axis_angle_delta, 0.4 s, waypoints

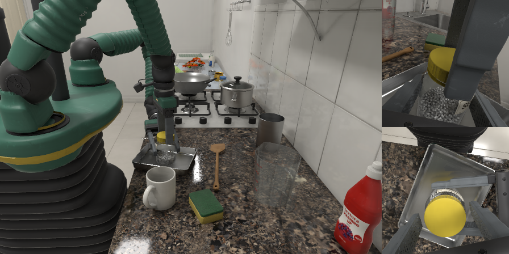R 344 31 109, 0 0 -100, -34 94 0, 78. L 346 26 53, 24 -91 -34, -97 -25 0, 71. Base. Camera 391 -767 496, 5 91 -41, 100 -5 1

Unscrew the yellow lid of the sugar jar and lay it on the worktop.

right position: 0.1 -0.1 0.0; rotation: 0.00 0.00 -1.00 46.0
left position: 0.0 0.0 0.0; rotation: 0.75 -0.57 -0.33 0.1; gripper: 6.1
base: 0.0 0.0 0.0
